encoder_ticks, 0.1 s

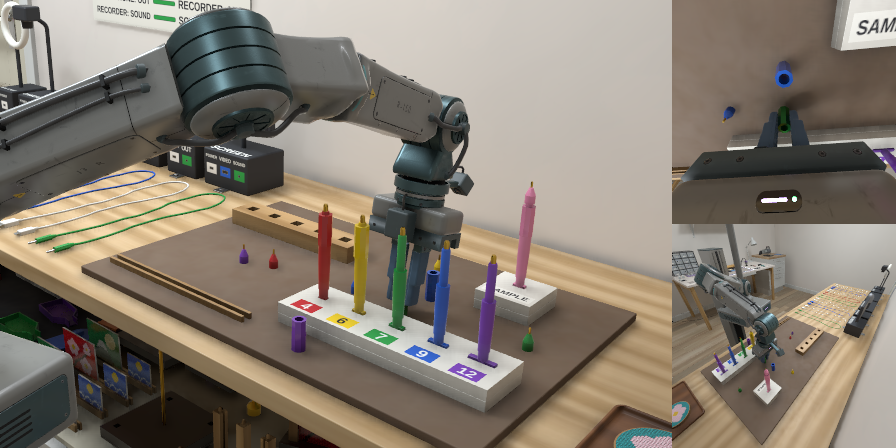R joints -108 -62 -120 78 -54 81 5, 488 -388 841, -17 4 -98, -23 -97 0, 16. Torso joints 447. Camera -398 -722 1281, 84 41 -35, 45 -89 3
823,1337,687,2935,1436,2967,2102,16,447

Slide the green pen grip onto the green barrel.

832,1354,698,2934,1446,2983,2096,0,447
